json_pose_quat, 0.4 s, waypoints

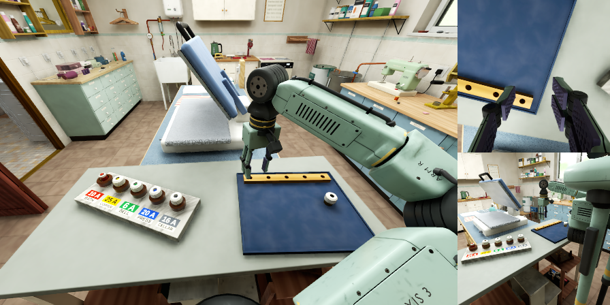R 617 -86 162, 0 0 -100, -29 96 0, 50. Base. Camera 243 -1 504, 80 -1 -60, -1 -100 0
{"arm": {"position": [0.617, -0.086, 0.162], "rotation": [0.002, -0.146, 0.989, 0.002], "gripper": 0.050}, "base": [0.000, 0.000, 0.000]}

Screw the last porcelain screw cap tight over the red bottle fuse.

{"arm": {"position": [0.609, -0.214, 0.159], "rotation": [0.001, -0.364, 0.931, -0.001]}}
